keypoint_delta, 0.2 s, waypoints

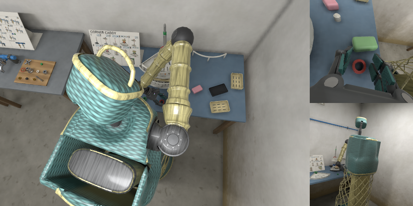R -17 1262 486, 67 71 -24, -33 0 -94, 58. Base. Camera 1297, -6 94 35, 100 6 0

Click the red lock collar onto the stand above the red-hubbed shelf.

R500500500486500462513500538
